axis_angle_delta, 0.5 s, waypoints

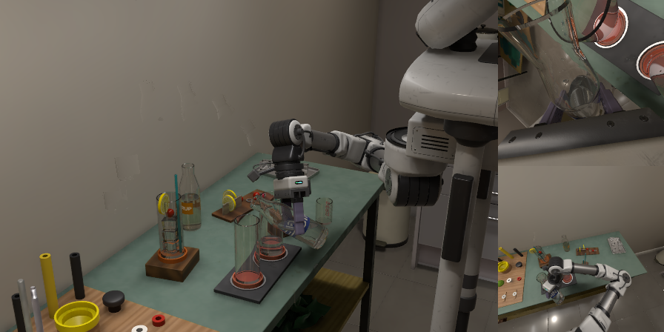R 481 96 1000, -27 34 -90, 66 -62 -43, 58. Base. Camera -40 1275 1701, 44 -81 -39, -88 -47 -1

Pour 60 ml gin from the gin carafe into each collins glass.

position: -0.7 -0.4 0.9; rotation: -0.50 0.87 0.00 10.0; gripper: 4.8
